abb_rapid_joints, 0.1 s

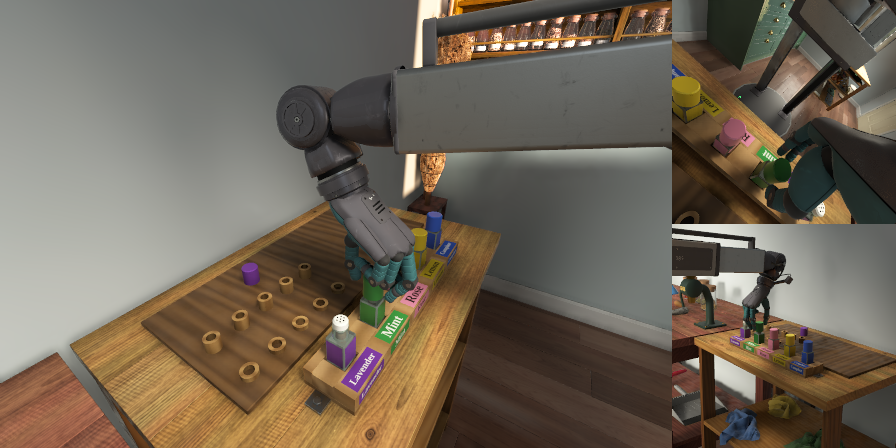R joints -10 84 202 5 -112 -169, 637 108 100, 15 1 -99, -99 0 -15, 42, tips 15 19 122, 23 76 123, 6 76 123, -8 32 78, -18 32 70. Torso joints 684. Camera 498 428 367, 47 -75 -46, -85 -52 -2
MoveAbsJ [-10.3,84.1,201.6,5.4,-112.1,-169.4], vmax, fine, tool0;
g_MoveTo 41.9;
Set_thumb [14.8,19.0,122.3];
Set_index [23.3,75.8,123.3];
Set_middle [5.8,76.0,123.4];
Set_ring [-8.4,31.5,78.1];
Set_little [-18.2,32.0,70.2];
Set_torso [684.0];

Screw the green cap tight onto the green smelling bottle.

MoveAbsJ [-10.5,84.2,202.9,4.8,-112.4,-169.7], vmax, fine, tool0;
Set_thumb [14.7,18.6,122.3];
Set_ring [-8.4,31.2,77.0];
Set_little [-18.0,32.2,70.6];
